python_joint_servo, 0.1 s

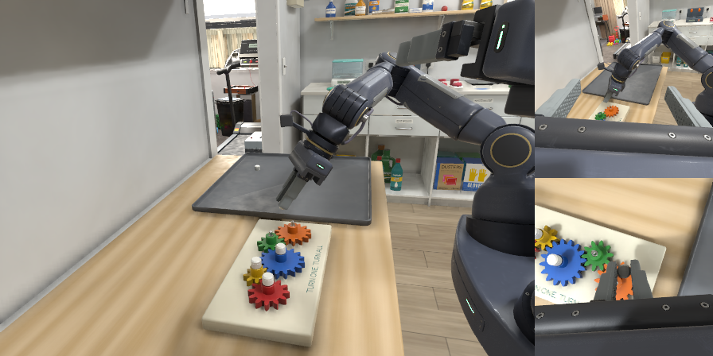R joints 25 54 72 107 87 -63 57, 526 -36 105, 52 21 -83, 38 -92 0, 17. L joints 22 -20 -16 109 58 101 65, 290 242 391, 38 -92 -13, -92 -35 -20, 110. Torso joints 502. Camera 389 637 424, 23 -90 -36, -97 -23 -4
right.servo_j([0.432, 0.944, 1.255, 1.869, 1.521, -1.107, 0.987])
right.gripper.move(0.017)
left.servo_j([0.385, -0.344, -0.275, 1.904, 1.014, 1.758, 1.126])
left.gripper.move(0.110)
torso.move(0.502)

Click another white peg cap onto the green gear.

right.servo_j([0.331, 0.998, 1.215, 1.837, 1.478, -1.110, 1.018])
right.gripper.move(0.000)
left.servo_j([0.385, -0.344, -0.275, 1.904, 1.014, 1.759, 1.126])
